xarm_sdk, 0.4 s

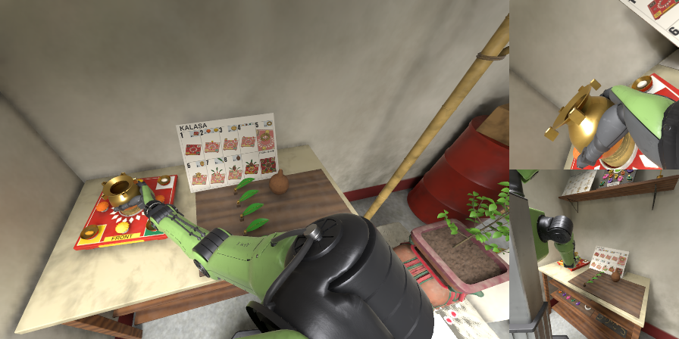R 775 -97 867, 76 63 -19, 64 -77 -1, 96, tips 14 -7 124, 20 113 119, 3 113 121, -13 108 121. Base. Head -50 45. Camera 103 -63 1471, 46 -54 -71, -77 -64 0
arm.set_servo_cartesian([774.6, -97.0, 867.2, -177.1, -79.1, 36.7])
arm.set_gripper_position(850)
arm.move_thumb(13.7, -7.2, 124.1)
arm.move_index(20.3, 112.8, 119.2)
arm.move_middle(2.8, 113.1, 121.3)
arm.move_ring(-13.2, 108.1, 120.6)
base.move(0.0, 0.0, 0.0)
head.move(-50.0, 44.9)

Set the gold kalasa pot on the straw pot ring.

arm.set_servo_cartesian([774.7, -97.1, 868.2, -176.2, -79.2, 35.8])
arm.move_thumb(14.2, -14.2, 120.4)
arm.move_index(20.3, 120.0, 113.8)
arm.move_middle(3.0, 120.5, 116.4)
arm.move_ring(-13.5, 117.2, 114.8)
